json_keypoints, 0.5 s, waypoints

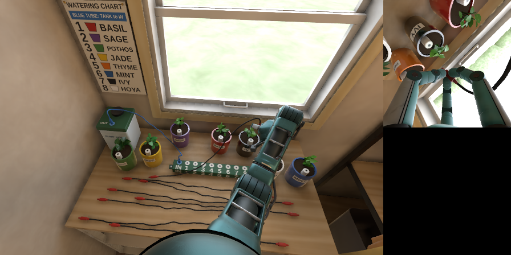R 670 -225 233, 76 13 -63, 60 23 77, 8, tips 0 -12 148, 11 6 149, -11 6 150. Base. Head 6 48. Camera 108 9 838, 66 7 -75, 11 -99 0
{"arm": {"points": [578.4, -241.3, 309.3, 661.5, -228.4, 222.5, 678.3, -222.1, 244.0], "thumb": [0.0, -11.8, 147.7], "index": [10.8, 6.2, 149.5], "middle": [-11.0, 6.3, 149.6]}, "base": [0.0, 0.0, 0.000], "head": [0.113, 0.845]}

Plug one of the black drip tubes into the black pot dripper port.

{"arm": {"points": [587.3, -229.7, 245.2, 658.4, -215.4, 146.8, 689.8, -211.7, 181.1], "thumb": [0.0, -12.1, 147.7], "index": [-23.2, -13.2, 118.1], "middle": [23.1, -13.2, 118.2]}}
